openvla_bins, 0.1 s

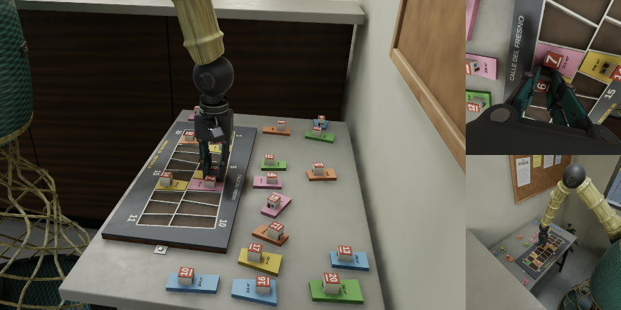R -43 32 965, -1 87 50, -99 -9 13, 23. Base. Camera 541, 1 -87 -49

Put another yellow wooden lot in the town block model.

128 128 128 128 128 128 92 128 128 128
